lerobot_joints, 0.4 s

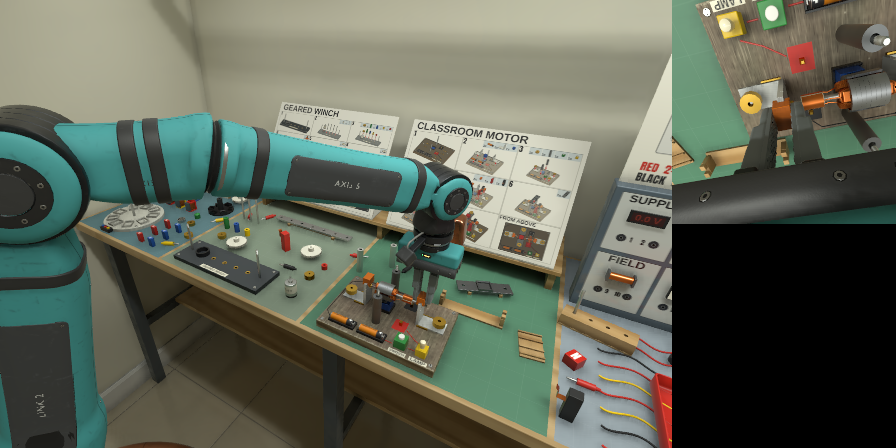R joints 53 7 99 0 74 -36, 462 -528 87, 0 0 -100, 28 96 0, 15. Camera -124 -495 558, 85 21 -49, 25 -97 1
{"j1.pos": 52.7, "j2.pos": 7.3, "j3.pos": 99.0, "j4.pos": -0.2, "j5.pos": 73.6, "j6.pos": -36.2, "grip.pos": 13}

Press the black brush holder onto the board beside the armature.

{"j1.pos": 52.9, "j2.pos": 7.3, "j3.pos": 98.6, "j4.pos": 0.3, "j5.pos": 74.0, "j6.pos": -36.5, "grip.pos": 27}
